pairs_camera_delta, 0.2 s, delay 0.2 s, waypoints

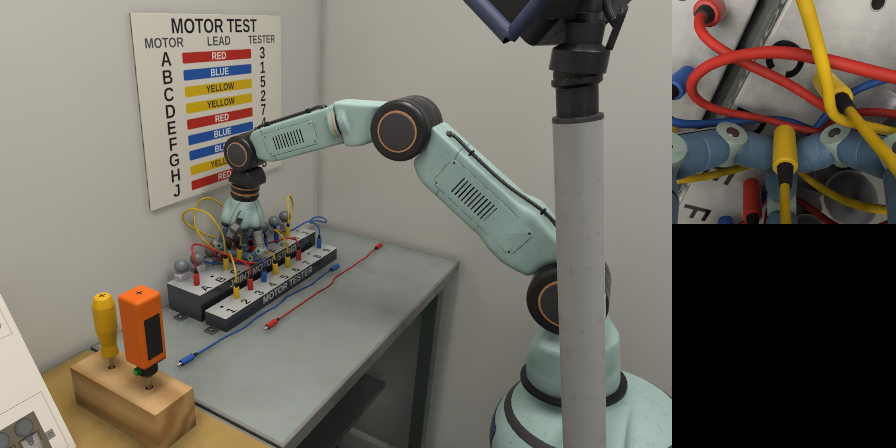R -214 75 1189, -14 89 43, -84 -33 42, 2, tips 0 -12 131, 9 6 130, -4 1 131. Base. Camera 587, 3 -93 -37

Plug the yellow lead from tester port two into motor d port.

position x=+0 y=+9 z=+1 rotation rx=-0.4 ry=+0.0 rz=+0.0 grip=+5 thumb thumb_x=+0 thumb_y=+16 thumb_z=-11 index index_x=-19 index_y=-12 index_z=-17 middle middle_x=+20 middle_y=-10 middle_z=-20 | base forward=+0 left=+0 turn_left=+0.0
